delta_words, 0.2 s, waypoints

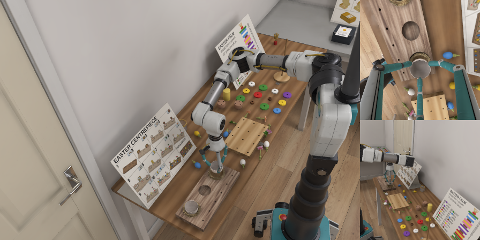R 41 1307 989, 0 100 -1, -19 1 98, 54, tips 0 -33 199, 29 17 199, -29 17 199. Base. Camera 1388, -7 70 71, 100 10 0

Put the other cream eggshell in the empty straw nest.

R down 6 near 1 close 15t500505499i494496498m505497499 B500500500
